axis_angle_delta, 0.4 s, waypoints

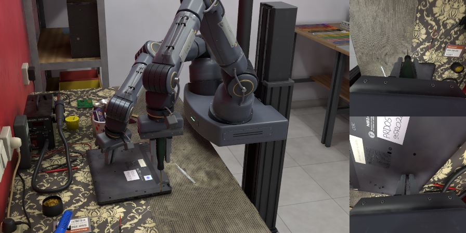R 510 202 36, 16 -30 -94, 88 47 0, 7. L 396 507 195, 0 0 -100, 100 1 0, 26. Base. Camera 588 1452 747, -22 -89 -41, -97 23 1

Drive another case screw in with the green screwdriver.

right position: -0.4 0.9 1.6; rotation: 0.89 0.45 0.00 5.7; gripper: 0.9
left position: 0.0 0.0 0.0; gripper: 0.0
base: 0.0 0.0 0.0
